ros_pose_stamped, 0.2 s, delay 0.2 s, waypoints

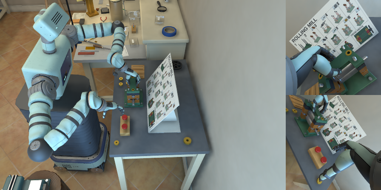R 399 -234 177, 0 0 -100, 91 41 0, 81, tips 13 -10 103, 18 89 104, 3 90 105. L 489 22 149, 2 -13 -99, -100 -8 -1, 30, tips 12 -16 104, 16 -59 105, 3 -59 105. Base. Camera 585 -910 1113, -3 66 -75, 100 4 0
right_pose: {position: {x: 0.3990, y: -0.2337, z: 0.1770}, orientation: {x: 0.541, y: 0.841, z: -0.001, w: 0.001}}
right_gripper: {position: 0.0806}
right_thumb: {thumb_x: 0.0127, thumb_y: -0.0104, thumb_z: 0.1032}
right_index: {index_x: 0.0178, index_y: 0.0886, index_z: 0.1044}
right_middle: {middle_x: 0.0031, middle_y: 0.0898, middle_z: 0.1054}
left_pose: {position: {x: 0.4892, y: 0.0217, z: 0.1495}, orientation: {x: 0.732, y: -0.679, z: 0.051, w: 0.043}}
left_gripper: {position: 0.0300}
left_thumb: {thumb_x: 0.0117, thumb_y: -0.0165, thumb_z: 0.1042}
left_index: {index_x: 0.0163, index_y: -0.0588, index_z: 0.1054}
left_middle: {middle_x: 0.0028, middle_y: -0.0594, middle_z: 0.1047}
base: {forward: 0.0000, left: 0.0000, turn_left: 0.000}

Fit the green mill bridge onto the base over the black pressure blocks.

right_pose: {position: {x: 0.3993, y: -0.2336, z: 0.1768}, orientation: {x: 0.541, y: 0.841, z: -0.001, w: 0.001}}
right_gripper: {position: 0.0800}
right_thumb: {thumb_x: 0.0127, thumb_y: -0.0106, thumb_z: 0.1037}
right_index: {index_x: 0.0179, index_y: 0.0884, index_z: 0.1042}
right_middle: {middle_x: 0.0031, middle_y: 0.0900, middle_z: 0.1054}
left_pose: {position: {x: 0.4881, y: 0.0209, z: 0.1471}, orientation: {x: 0.733, y: -0.677, z: 0.051, w: 0.042}}
left_gripper: {position: 0.0349}
left_thumb: {thumb_x: 0.0117, thumb_y: -0.0134, thumb_z: 0.1043}
left_index: {index_x: 0.0154, index_y: -0.0612, index_z: 0.1056}
left_middle: {middle_x: 0.0028, middle_y: -0.0626, middle_z: 0.1052}
base: {forward: -0.0003, left: 0.0000, turn_left: 0.000}
